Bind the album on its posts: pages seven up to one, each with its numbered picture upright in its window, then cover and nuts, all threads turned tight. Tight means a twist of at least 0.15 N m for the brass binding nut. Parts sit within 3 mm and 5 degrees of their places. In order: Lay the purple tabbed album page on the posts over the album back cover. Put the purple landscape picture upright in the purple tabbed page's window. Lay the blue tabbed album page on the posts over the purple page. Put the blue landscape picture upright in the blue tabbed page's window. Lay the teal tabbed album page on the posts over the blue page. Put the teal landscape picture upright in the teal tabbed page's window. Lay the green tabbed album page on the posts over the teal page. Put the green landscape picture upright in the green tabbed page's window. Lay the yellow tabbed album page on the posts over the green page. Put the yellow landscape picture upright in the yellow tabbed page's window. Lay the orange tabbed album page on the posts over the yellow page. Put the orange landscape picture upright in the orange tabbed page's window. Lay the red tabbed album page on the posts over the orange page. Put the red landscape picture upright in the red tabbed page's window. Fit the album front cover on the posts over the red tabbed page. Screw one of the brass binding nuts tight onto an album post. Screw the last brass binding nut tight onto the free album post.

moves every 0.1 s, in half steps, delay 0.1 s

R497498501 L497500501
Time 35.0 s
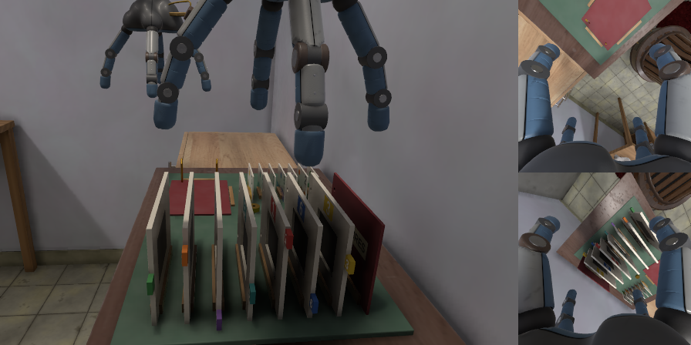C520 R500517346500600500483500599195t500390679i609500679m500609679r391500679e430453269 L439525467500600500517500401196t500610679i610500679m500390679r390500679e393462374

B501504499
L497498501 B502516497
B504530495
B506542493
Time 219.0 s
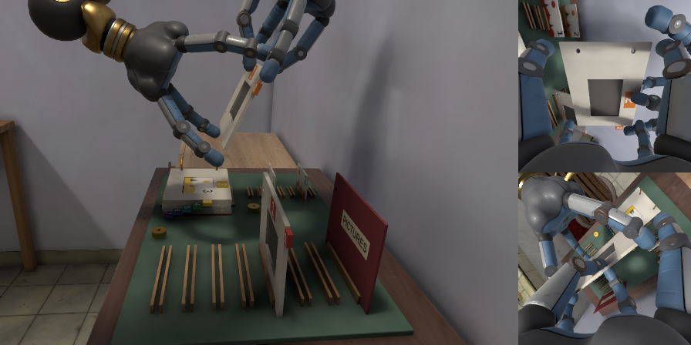C520 R495509408456590495589544512000t500491678i616500677m500510678r384500677e462434328 L487523406590542512520436574196t500618674i617500674m500383675r383500674e444425474

L498500500
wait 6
R496498500
hold
hold
hold
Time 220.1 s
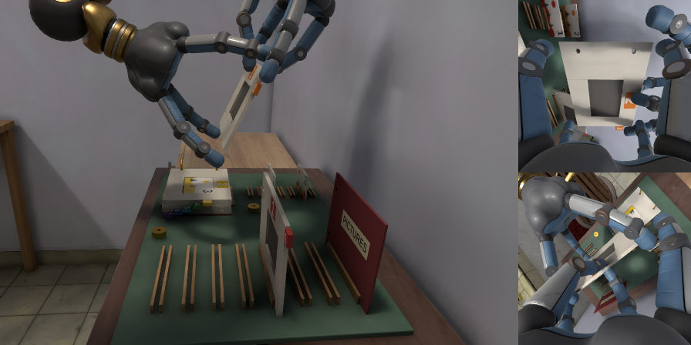C520 R495509408456590495589544512000t500491678i616500677m500510678r384500677e462434328 L487523406590542512521436574196t500618674i617500674m500383675r383500674e444425474

L498496502t500493504i495500503m500505503r504500503
Lt500487504i489500504m500511504r509500504
L498498502500502500500t500488503i489500504m500512504r511500504
Li491500502m500510502r511500502
Li491500501m500510500r510500501
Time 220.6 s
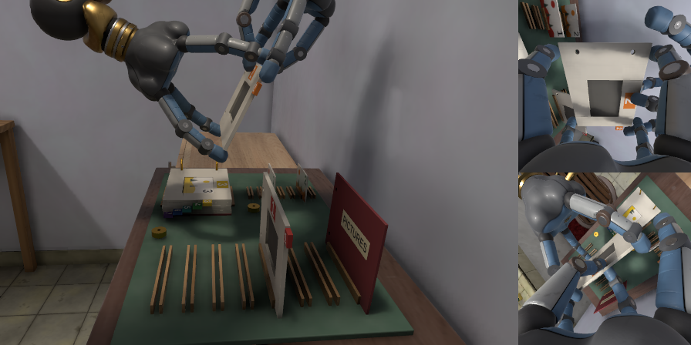C520 R495509408456590495589544512000t500491678i616500677m500510678r384500677e462434328 L487523407590543511521436574191t500605679i606500678m500395679r394500678e444424474

Li487500500m500512500r512500500
Lt500506499i496500501m500504501r505499501
Lt500499502i490501504m498511504r513499504
Lt500490504i481501505m497520505r522499505
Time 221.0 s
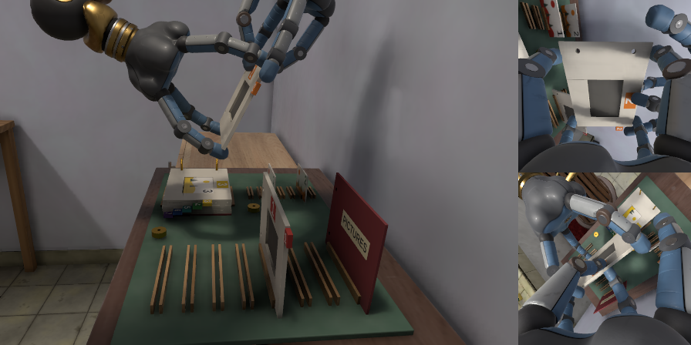C520 R495509408456590495589544512000t500491678i616500677m500510678r384500677e462434328 L487523407590543511521436574190t500608678i601500679m502399679r398501678e444424474

Lt500487504i475500505m498526505r527499505
hold
Li478502503r526497504
Li479503503m496523503r525496504
Li479504503
Rt500515491m501477485 Lm495523503
Rt500505497m500492495
Rt500499500m500501500
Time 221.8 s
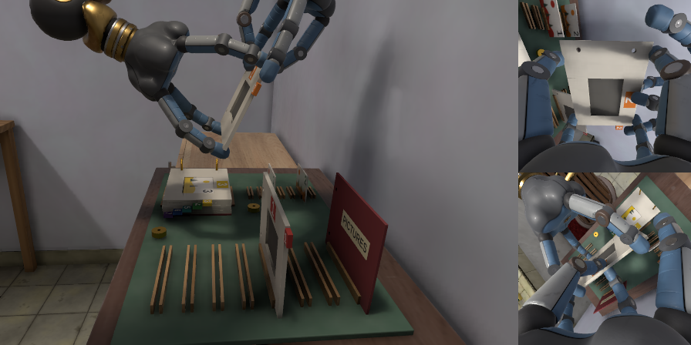C520 R495509408456590495589544512001t500490678i616500677m500511678r384500677e462434328 L487523407590542511521436574185t500606680i597498681m503402680r401503680e444425474

Rt500499500m500501500
Rt500498500m500501500 Li479505502m494523503r525495503
hold
R496498500t500499499
R498496500m499500499 Li479506503m493523503r524494504
R500490500
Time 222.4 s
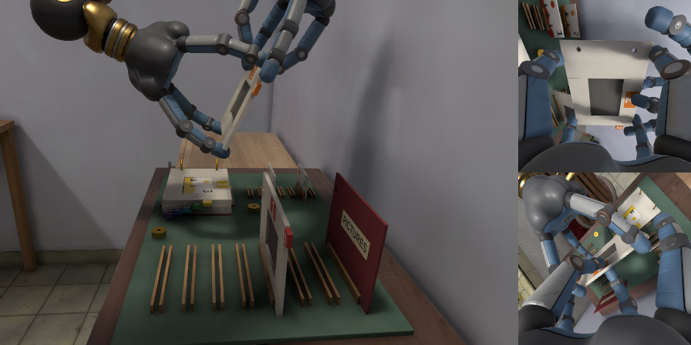C520 R495509408456590495589544512006t500488678i616500677m500513679r384500677e462434328 L487523407590542511521436574185t500606679i597499680m503402680r401503680e444425474

R506480497
R511474489500500498500m500499499 L496500500m492522503r525493504
R513480467501500490500 L492508503500500504500
R516490443500500484500t500499501i512500493m500500501r488500494 L485514511499500508500
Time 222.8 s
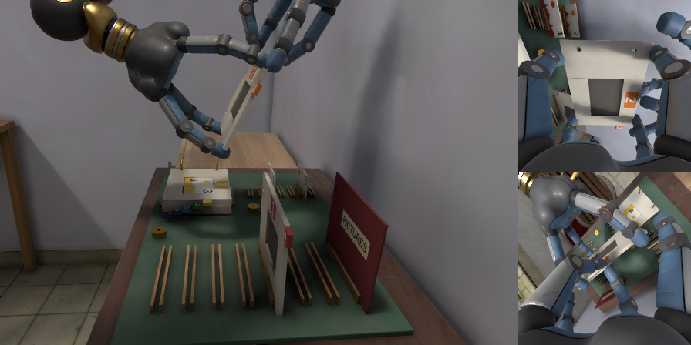C520 R498505405459591495590542513005t500488678i616500677m499513677r384500677e462432325 L487524407589544511522437574185t500606679i597499680m503402680r401503680e444425475

R516502421502500478500i517500491r483500491e488476422 L477520524498500520500
R514514405503502474500t500499501i522500486m500501501r483500490e478476399 L472524537497500534500i479507503m491523503r525492503e478490578
R512520399503502472500t500499500i516500489r484500489e473482391 L467524551495500546500e462492613
R512522401503500470500t500499500i512500491r487500490e468488396 L464526559495500552500
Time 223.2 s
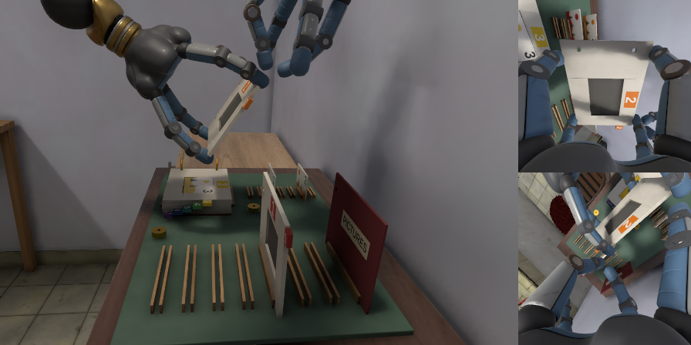C520 R503508385476597498596524513007t500487679i638500664m499514679r365500666e457426303 L481530415577563510535445576185t500606679i597499680m503402680r401502680e439423490

R512524403503500472500i507500494r490500492e464492402 L466528561494500554500
R512528407503502474500i504500496e463498412 L466530559494500554500e453466582
R505540428502502478500r497500497 L471538549492500554500e460506578
R495556453500500484500i502500498 L476550538492500554500t500488503i479508503m490522503r524491503e471528565
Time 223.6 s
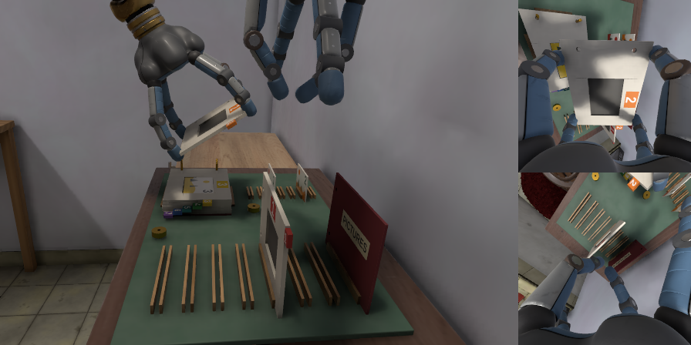C520 R506515366496600500599504512008t500486678i644500658m499514679r355500659e449424282 L472538426546588506553467578185t500606679i597499680m503402680r401502680e429418508

R488576483499500490500 L481566528492500555500e491540531
R483586506 L488574519492500554500e508550505
R482582518 L489570509494500544500e515558495
R484568520 L489558505495500534500m489522503e513556495
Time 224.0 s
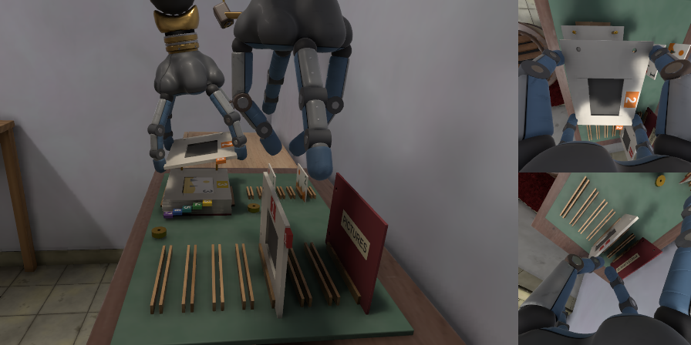C520 R504533365500600500599500512008t500486679i646500657m499514679r355500658e449432280 L468554430510600501561494579185t500606679i597499680m503402680r400502680e429428512

R488548519 L491540505498500520500
R490532515 L494524503499500508500
R493514509 L496510502
R498506504 Li479509503m488522503r525490503
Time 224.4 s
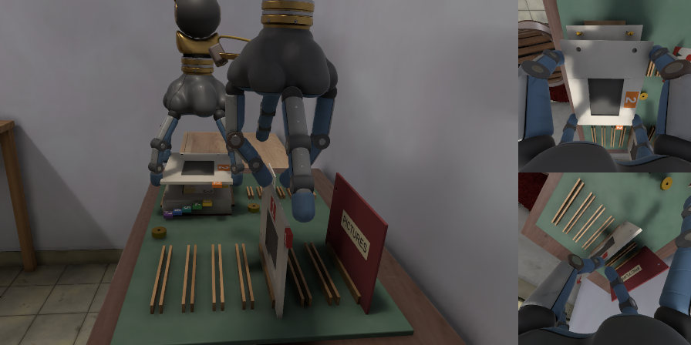C520 R502541368500600500599500512008t500486679i646500657m499514679r355500658e451437283 L467561431500600499561501579185t500606679i597499680m503402680r400502680e430434512

hold
hold
hold
R496498502
hold
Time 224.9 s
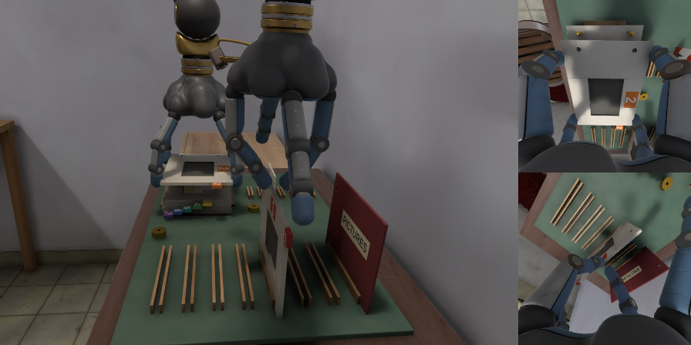C520 R503542368500600500599500512008t500486679i646500657m499514679r355500658e451438283 L467561431500600499561501579185t500606679i597499681m502402680r400502680e430434512

hold
R498504500 L495498506i480510502r525489503
R498510502 L495500512
R496518504 L496502518502498502500
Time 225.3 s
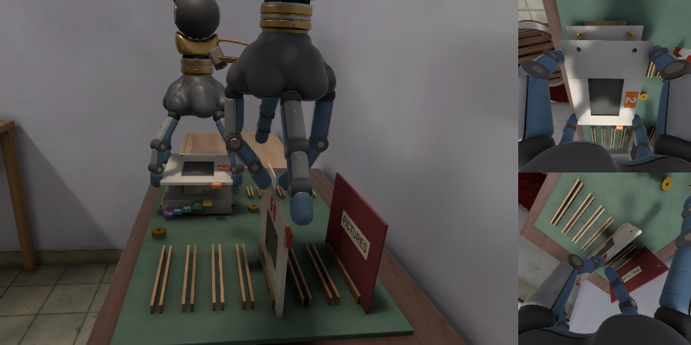C520 R502542368500600500599500512008t500486679i646500657m499514679r355500658e451439283 L467561432500600499561501579185t500606679i597500681m503402680r400502680e429434513

R496522504 L496504520
R498522502 L496506518500498500500
R498516500e503510506 L497508512500498500500
R496508500 L497510506i480510502m487522502r525488503
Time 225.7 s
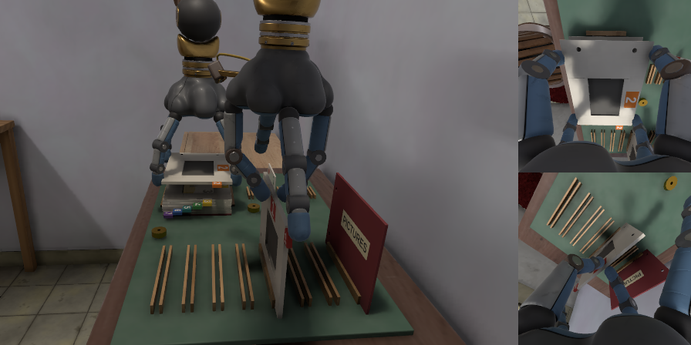C520 R502547369500600500599500512008t500486679i646500657m499514679r355500658e452442284 L466563436499600500560501580185t500607679i597500680m503402680r400502680e428435515

R498502500 L498514502
R498500500 L496516500
L496514500e507512491
L498510502
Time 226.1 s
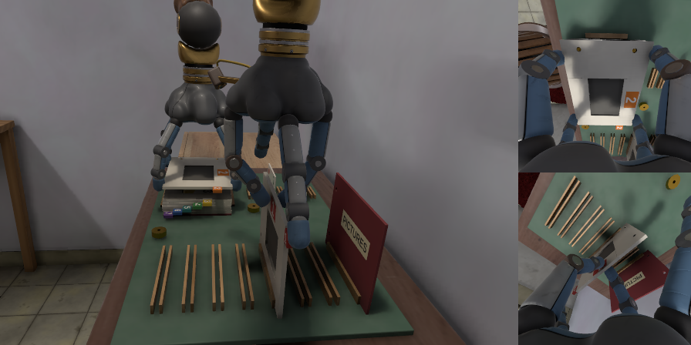C520 R502548369500600500599500512008t500486679i646500657m499514679r355500658e452442284 L466566436499600500560501580185t500607679i597500680m502402680r400502680e429437514

L498506502
Li481511502
hold
hold
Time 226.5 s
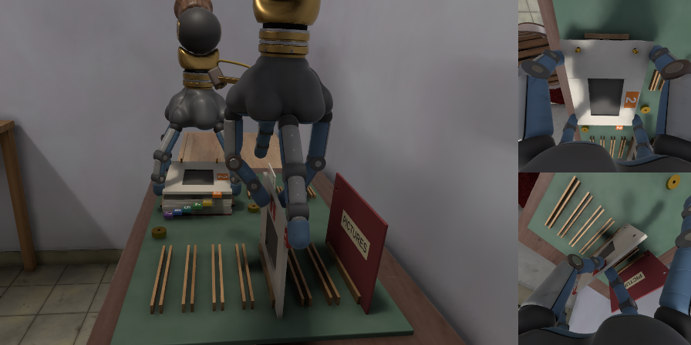C520 R502548369500600500599500512008t500486679i646500657m499514679r355500658e452441284 L466567436499600500560501580185t500607679i597500680m502402680r400502680e429438514

Lm486522502r525487503
hold
hold
L498496500
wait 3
Rt500504500m501495500 L498504500
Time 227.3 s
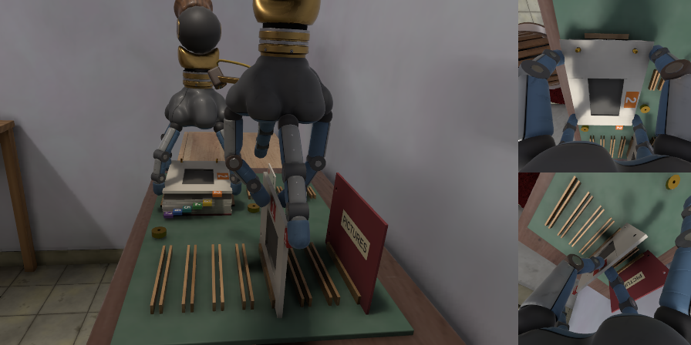C520 R502548369500600500599500512008t500486679i646500657m499514679r355500658e452441284 L466567436499600500560501580185t500607679i597500680m502402680r400502680e429438514

L498508500
Rt500505500m500495500 L498508500
Rt500503498m500494497 L498506500
Rt500511493i496500504m500482489r503500503 L496504500
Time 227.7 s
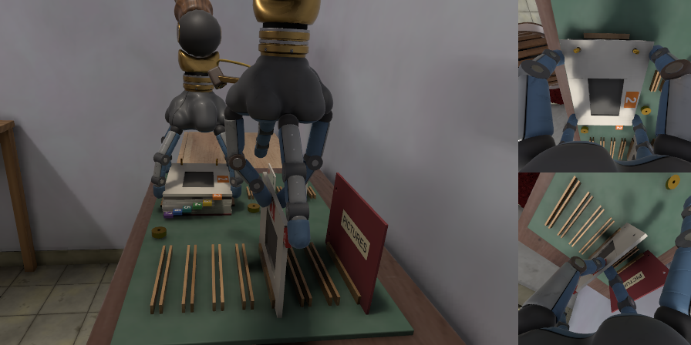C520 R502548369500600500599500512003t500489679i646500657m500511680r355500658e452441284 L466569436499600500560501580185t500607679i597500680m502402680r400502680e429439514

Rt500518487i493500506m500472479r506500505 Lt500487503i481512502m485522503
Rt500521486i492500506m500470477r508500506
Ri492500506m500470477r508500506
Ri492500506m500470478r508500506 Lt500492503i486509502m496517503r518496503
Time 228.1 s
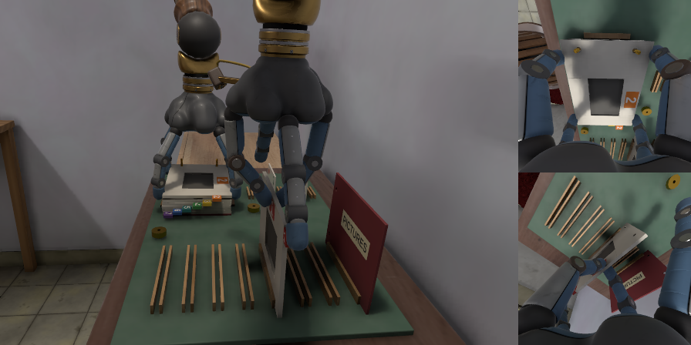C520 R502548369500600500599500512000t500490678i637500664m500509678r362500664e452442284 L466569436499600500560501580185t500607679i597500680m502402680r400502680e429440514

R496490500i492500505r508500505 L498500500t500497501i495503501m496506501r506497501
R496480500i492500505r508500505 Lt500501500i501500500m500499500r499500500
R498458502i492500505r508500505 L498498502i501500500m499498500r499499500
R498438502i492500505r507500504 L498490502t500501500i501500500m499498500r498499500
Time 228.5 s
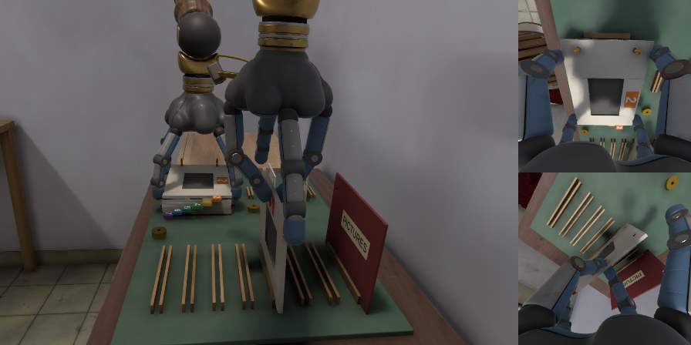C520 R502544369500600500599500512000t500490678i628500671m500509678r372500670e451439283 L466570436499600500560501580189t500609679i599499680m503400680r398503679e429440514

R498416500i491500505r507500504e496456500 L498470500t500502500i502501500m499498500r498499500
R498400500i491500504r507500504e492446497 L502450500500498498500t500505499i507501500m498493500r494498500
R498392502e492446501 L514440503498488496500t500509496i516501496m497485496r487498497e493462505
R498396500500500504500i496500502r506500503e493450505 L529442509499476494500t500508496i515500495m498486495r487498496
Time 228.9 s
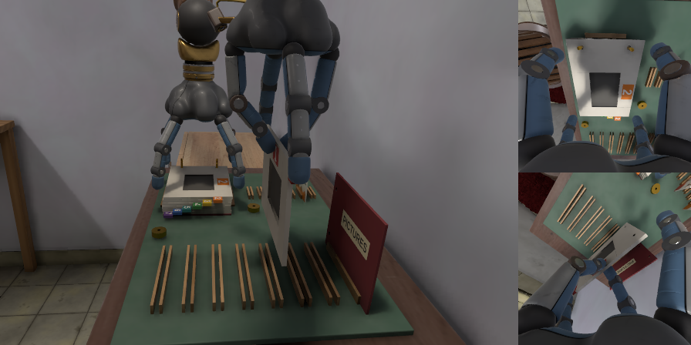C520 R502524369501600500599499512000t500490678i617500676m500509678r380500675e449427281 L468560436501600499556500583196t500614677i608500679m501392679r391501679e428433515

R498414500499500512500 L551454511497464492500i510500495r492499496
R500434500498500522500 L565470515497454490500t500501498
R502462500496500536500 L573478516497450488500e502498496
R502482498495500548500 L573480516497450486500t500499500e505496492
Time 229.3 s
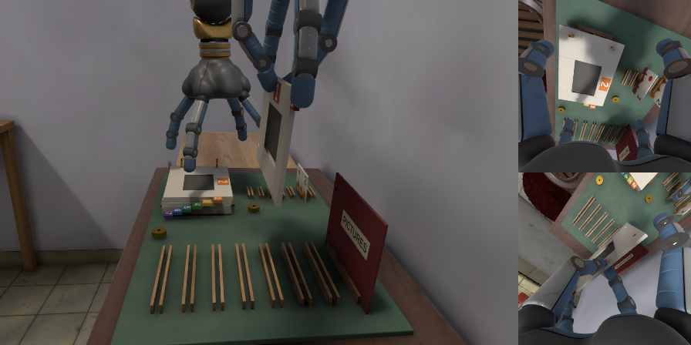C520 R502508368485599498598515512000t500490678i616500677m500509678r384500676e451423286 L482553439508600499527499596196t500618674i617500675m500383675r383500675e426430516

R500494498495500546500 L571480513497450486500e507498489
R498496500494500536500 L565480513497454488500e510498485
R494496499496500522500 L549480509497464490500m500500499e509504487
L529484507499476492500
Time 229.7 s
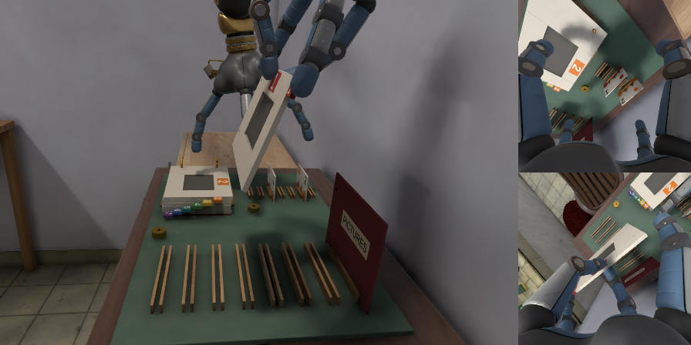C520 R502507368459591495590542511000t500490678i616500677m500509678r384500676e456429297 L497549443517599501492500600196t500618674i617500674m500383675r383500675e428428514

L512492503501488494500
hold
hold
hold
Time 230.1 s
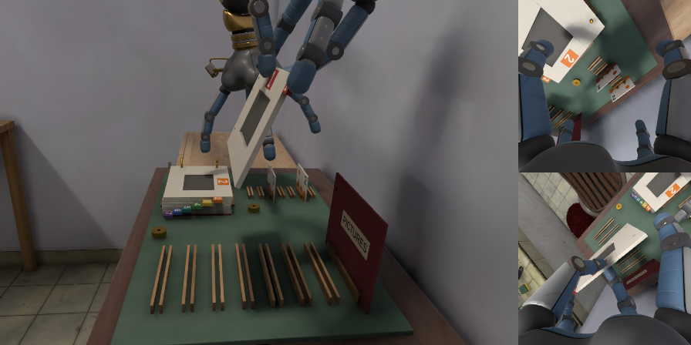C520 R501507368459591495590542511000t500490678i616500677m500509678r384500676e456429298 L498548443519598503487500599196t500618674i617500674m500383674r383500675e428428513

hold
Lt500499500m500500501
Lt500478510i491500505m499511506r509499505
Lt500439517i466498514m499538515r535498514
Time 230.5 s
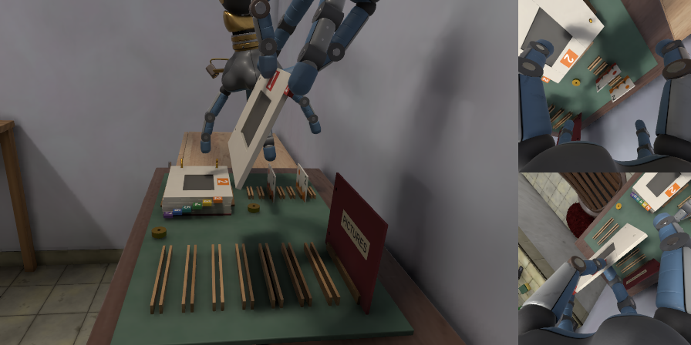C520 R501507368459591495590542511000t500490678i616500677m500509678r384500676e456429298 L499548443519598503487500599196t500612677i616500675m500385676r384500676e428428513

Lt500404508i433496516m499563516r564497515
Lt500388481i431495510m499574508r568497510
Lt500414469i446497502m500547503r549498503
R498498500500500502500 Lt500454475r524499500
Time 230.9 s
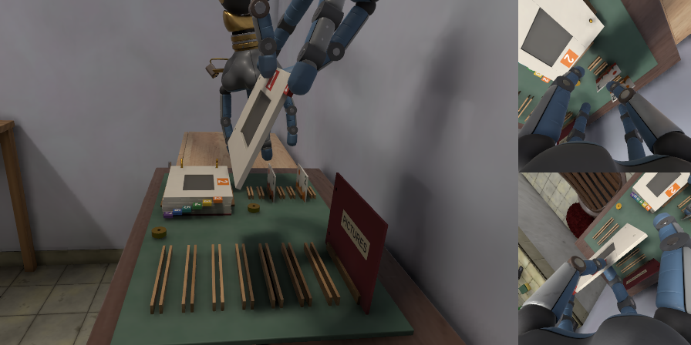C520 R501507368459591495590542511000t500490678i616500677m500509678r384500676e456429298 L499548443519598503487500599012t500488672i545495691m499457691r453497691e428428513

Lt500491494i492500499m500510499r510500499
Li496501497m500510495r510500495
Lt500508505i494503483m500512481r512502481
Lt500518512i495504460m501507460r507503460
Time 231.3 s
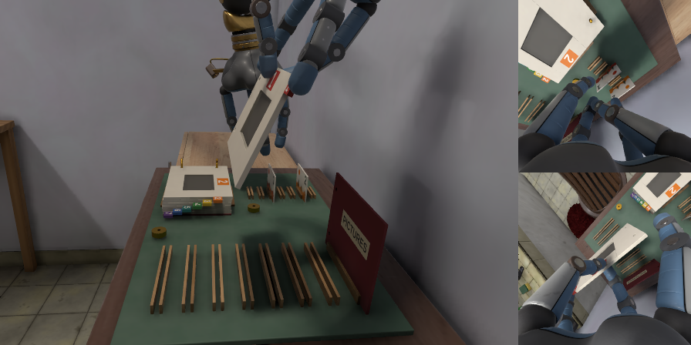C520 R501507368458590495590543511000t500490678i616500677m500509678r384500676e456430298 L499548443519598503487500599000t500479666i530496685m499472685r472497684e428428513

Lt500515510i500504450m501494450r495503451
Lt500514509i509502462m501496458r489501463
Lt500505503i509501482m500495477
Lt500507503i506500494m500496494r495500494
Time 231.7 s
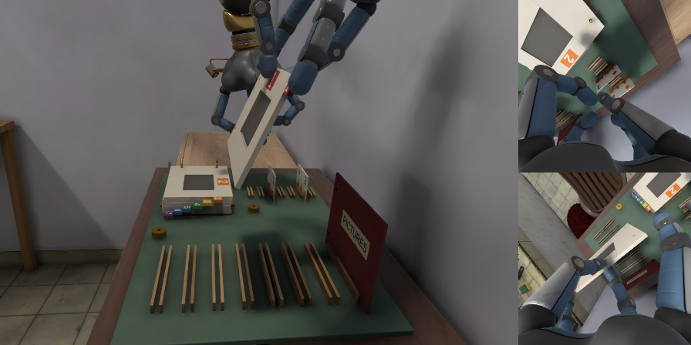C520 R501507368458591495590543511000t500490678i616500677m500509678r384500676e456429298 L499548443519598503487500599007t500493675i531500634m500468634r468500634e428428513

Lt500507503m500498498
Lt500509504m500505502
Lt500510504m500505502
Lt500510504
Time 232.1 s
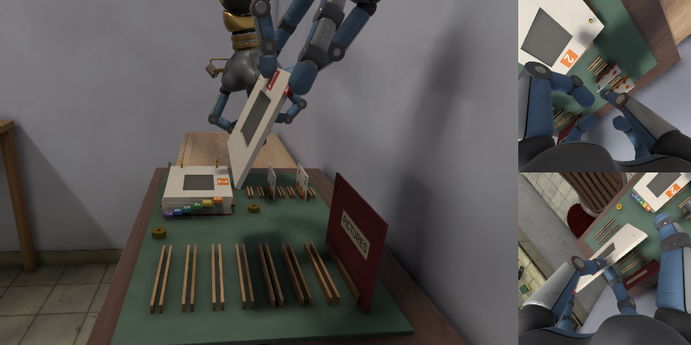C520 R501507368458590495590543511000t500490678i616500677m500509678r384500676e456429298 L499548443519598503487500599015t500504680i534500632m500470635r466500632e428428513

Lt500510503m500501503
Lt500510503m500500504
Lt500510503
Lt500510502m500500504
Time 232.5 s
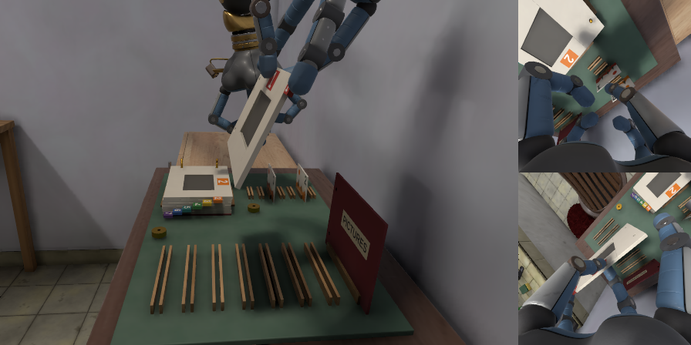C520 R501507368458590495590543511000t500490678i616500677m500509678r384500676e456429298 L499548443519598503487500599027t500517684i534500632m500471638r466500632e428428513

Lt500510502m500499504
Lt500510502m500499504
Lt500510502m500499504
Lt500510501m500499504
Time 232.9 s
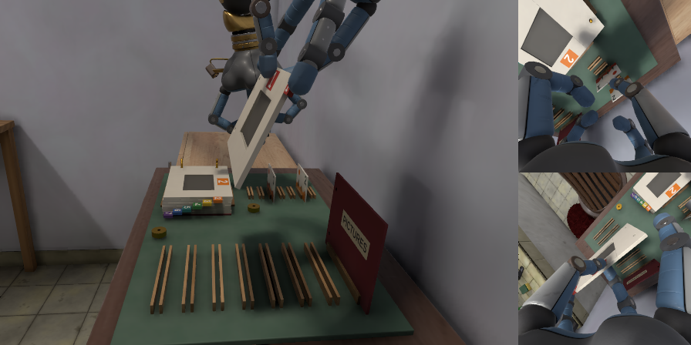C520 R501507368458590495590543511000t500490678i616500677m500509678r384500676e456429298 L499548443519598503487500599041t500530687i534500632m500470643r466500632e428428513

Lt500510501m500499504
Lt500510501m500498504
L500500500t500515500m500498505
L512502501t500515500m500497505
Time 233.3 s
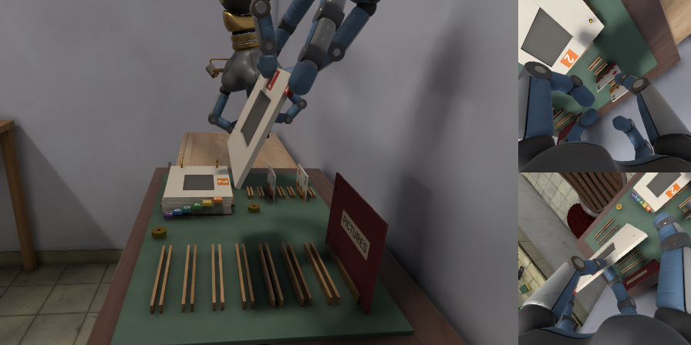C520 R501507368458591495590543511000t500490678i616500677m500509678r384500676e456429298 L499548443519598503487500599057t500544688i534500632m500468649r466500632e428428513

L526506503t500515499m500497505
L550512505t500515498m500497505
L572518507t500514498m500497505e523538468
L577524510t500514497m500497505e526544462
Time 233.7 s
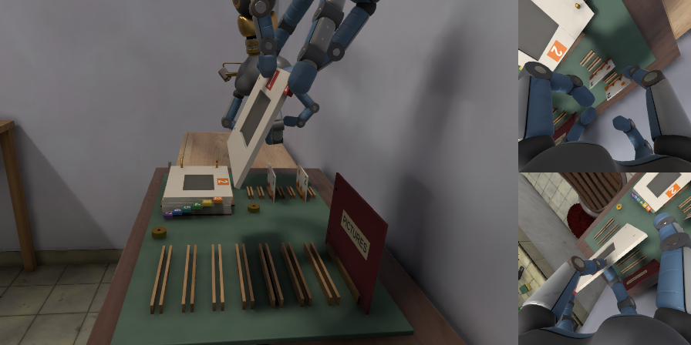C520 R501507368458591495590542511000t500490678i616500677m500509678r384500676e456430298 L510551445519598503487500599081t500564686i534500632m500464655r466500632e431434510

L572526507t500509497m500497505e524546462
L550526505t500503497m500497505e522544466
L528526503t500497498m500497505e515538475
L510520503t500494498m500496504e507528487
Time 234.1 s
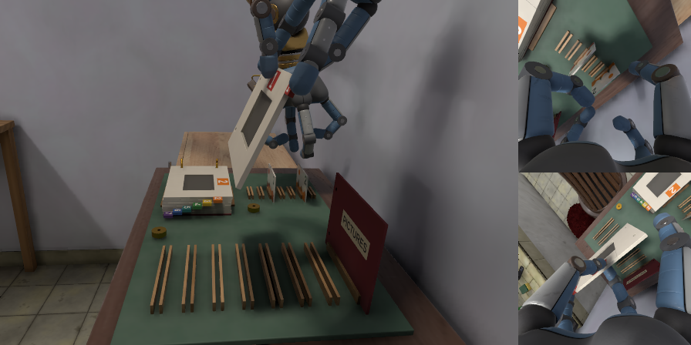C520 R501507368458591495590543511000t500490678i616500677m500509678r384500676e456429298 L522558446518598503487500599091t500570683i534500632m500460662r466500632e435442504

L500510500t500493498m500496504e505518490
L498504500t500492497m500496504e505512490
Lm500496504
Lm500496504
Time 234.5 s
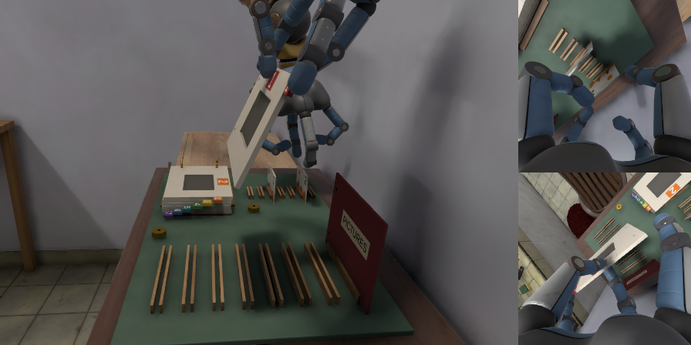C520 R501507368458591495590543511000t500490678i616500677m500509678r384500676e456430298 L522559446519598503487500599087t500561680i534500632m500455667r466500632e435443503

Lt500499499m500496504
Lm500496504
Lm500495504
Lm500498501
Lm500498501
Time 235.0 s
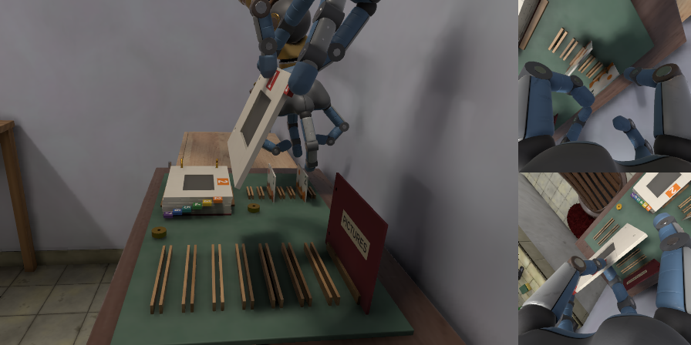C520 R501507368458591495590543511000t500490678i616500677m500509678r384500676e456430298 L522559446519598503487500599092t500560679i534500632m500448672r466500632e435443503

L496500500m500498501
L496504500m500499501
L498506500m500499501
L498506500m500499501
L498508502
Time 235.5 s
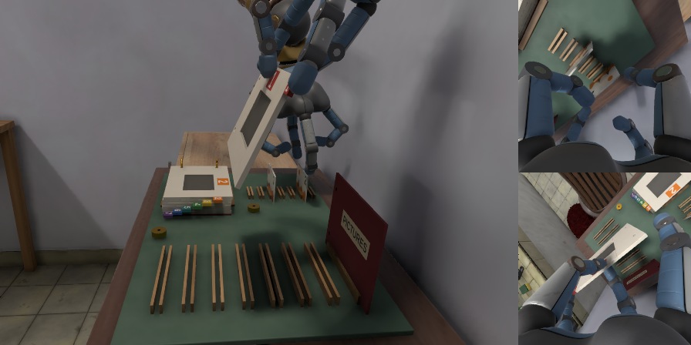C520 R501507368458590495590543511000t500490678i616500677m500509678r384500676e456430298 L522561446519598503487500599094t500560679i534500632m500446674r466500632e436444503

L498510502m500498501
L498512500
L498516500m500498501
L498518500
